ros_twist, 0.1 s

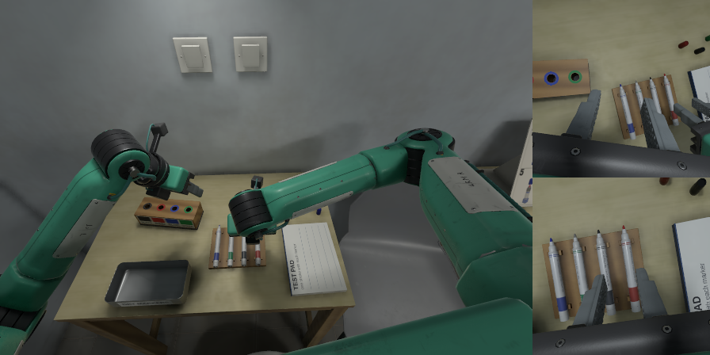R 476 -50 850, 37 -5 -93, -13 -99 0, 33. L 552 96 969, 33 -33 -88, -52 -85 12, 46. Base. Head -11 46. Camera 134 -16 1416, 68 -14 -72, -20 -98 0

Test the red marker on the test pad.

right_twist: {linear: {x: 0.000, y: 0.000, z: 0.000}, angular: {x: 0.00, y: 0.00, z: 0.00}}
right_gripper: {position: 0.033}
left_twist: {linear: {x: 0.039, y: 0.095, z: -0.071}, angular: {x: 0.32, y: 0.02, z: 0.59}}
left_gripper: {position: 0.030}
cmd_vel: {linear: {x: 0.000, y: 0.000}, angular: {z: 0.00}}
head: {pan: 0.00, tilt: 0.00}
